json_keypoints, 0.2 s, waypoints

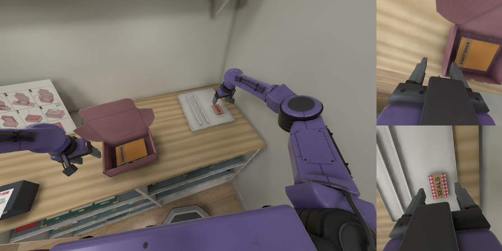R 714 -298 902, 27 5 -96, 17 -99 0, 75. L 401 368 947, 17 5 -98, 26 -96 0, 60. Base. Head -8 52. Camera 124 -10 1448, 61 -8 -79, -14 -99 0
{"right": {"points": [681.7, -303.8, 1017.1, 706.4, -251.2, 901.9, 722.2, -344.9, 901.7]}, "left": {"points": [380.5, 362.2, 1065.2, 411.2, 329.9, 946.9, 390.3, 406.8, 947.3]}, "base": [0.0, 0.0, 0.000], "head": [-0.138, 0.909]}

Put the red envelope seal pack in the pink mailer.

{"right": {"points": [682.3, -302.5, 1007.0, 707.0, -250.0, 891.7, 722.8, -343.7, 891.6]}, "left": {"points": [380.8, 362.0, 1065.2, 411.4, 329.6, 946.9, 390.4, 406.5, 947.3]}}
